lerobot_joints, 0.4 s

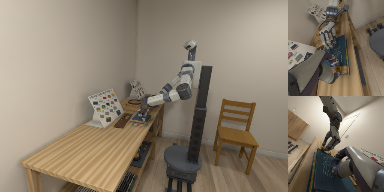R joints 40 -8 -89 50 1 16 40, 431 312 51, 13 66 -74, 14 73 67, 9, tips 15 37 122, 24 61 125, 7 61 125, -10 40 66, -21 39 59. L joints -10 68 -14 89 107 -53 -81, 392 433 56, 1 0 -100, -44 90 0, 14, tips 16 -30 124, 24 -61 125, 9 -58 125, -10 -43 56, -22 -41 51. Torso joints 799. Base. Camera 41 1583 590, 29 -92 -25, -95 -31 5
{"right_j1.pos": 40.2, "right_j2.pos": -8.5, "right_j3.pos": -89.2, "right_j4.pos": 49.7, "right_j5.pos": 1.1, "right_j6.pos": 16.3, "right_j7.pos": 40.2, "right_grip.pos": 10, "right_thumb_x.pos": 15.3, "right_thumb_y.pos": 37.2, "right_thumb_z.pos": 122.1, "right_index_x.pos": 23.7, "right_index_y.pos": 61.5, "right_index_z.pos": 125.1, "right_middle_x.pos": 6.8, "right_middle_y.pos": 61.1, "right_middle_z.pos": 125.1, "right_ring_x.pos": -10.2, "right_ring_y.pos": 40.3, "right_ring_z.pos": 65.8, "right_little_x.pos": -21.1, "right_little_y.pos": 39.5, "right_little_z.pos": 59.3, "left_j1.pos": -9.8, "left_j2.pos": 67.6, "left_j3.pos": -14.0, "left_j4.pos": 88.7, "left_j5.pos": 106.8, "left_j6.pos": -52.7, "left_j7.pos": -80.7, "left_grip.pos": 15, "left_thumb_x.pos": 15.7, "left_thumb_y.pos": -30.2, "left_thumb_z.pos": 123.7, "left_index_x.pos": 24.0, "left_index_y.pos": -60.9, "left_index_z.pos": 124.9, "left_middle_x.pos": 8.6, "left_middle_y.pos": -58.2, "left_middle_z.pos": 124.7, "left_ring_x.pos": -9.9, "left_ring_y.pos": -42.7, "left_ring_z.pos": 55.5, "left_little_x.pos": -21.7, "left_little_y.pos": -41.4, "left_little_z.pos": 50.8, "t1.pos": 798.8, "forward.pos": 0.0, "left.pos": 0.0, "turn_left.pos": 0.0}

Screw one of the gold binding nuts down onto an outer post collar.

{"right_j1.pos": 39.7, "right_j2.pos": -9.3, "right_j3.pos": -89.5, "right_j4.pos": 46.9, "right_j5.pos": 0.9, "right_j6.pos": 17.2, "right_j7.pos": 39.8, "right_grip.pos": 46, "right_thumb_x.pos": 14.8, "right_thumb_y.pos": 1.6, "right_thumb_z.pos": 125.1, "right_index_x.pos": 23.7, "right_index_y.pos": 61.5, "right_index_z.pos": 125.0, "right_middle_x.pos": 6.8, "right_middle_y.pos": 61.0, "right_middle_z.pos": 125.1, "right_ring_x.pos": -10.3, "right_ring_y.pos": 40.2, "right_ring_z.pos": 65.8, "right_little_x.pos": -21.0, "right_little_y.pos": 39.6, "right_little_z.pos": 58.9, "left_j1.pos": -9.3, "left_j2.pos": 67.4, "left_j3.pos": -14.2, "left_j4.pos": 88.2, "left_j5.pos": 106.6, "left_j6.pos": -53.4, "left_j7.pos": -80.6, "left_grip.pos": 15, "left_thumb_x.pos": 15.8, "left_thumb_y.pos": -28.5, "left_thumb_z.pos": 123.7, "left_index_x.pos": 24.0, "left_index_y.pos": -62.5, "left_index_z.pos": 124.9, "left_middle_x.pos": 8.9, "left_middle_y.pos": -59.8, "left_middle_z.pos": 124.8, "left_ring_x.pos": -10.0, "left_ring_y.pos": -43.0, "left_ring_z.pos": 55.1, "left_little_x.pos": -21.0, "left_little_y.pos": -40.6, "left_little_z.pos": 51.6, "t1.pos": 798.1, "forward.pos": 0.0, "left.pos": 0.0, "turn_left.pos": 0.0}
